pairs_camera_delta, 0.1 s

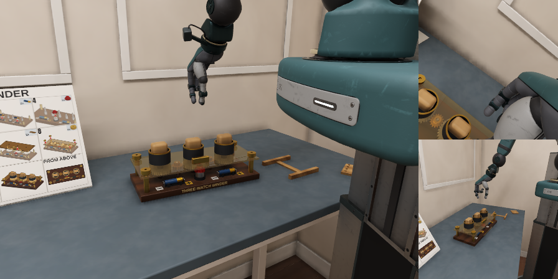R -31 -108 802, -2 99 17, -40 -16 90, 24, tips 15 20 124, 15 74 125, 6 43 74. Base. Camera 385, 1 -95 -31

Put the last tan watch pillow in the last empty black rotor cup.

position x=+34 y=-24 z=-8 rotation rx=-2.0 ry=+0.3 rz=-4.1 grip=+1 thumb thumb_x=+0 thumb_y=+0 thumb_z=+0 index index_x=+0 index_y=+0 index_z=+0 middle middle_x=+0 middle_y=+1 middle_z=+0 | base forward=+0 left=+0 turn_left=+0.0
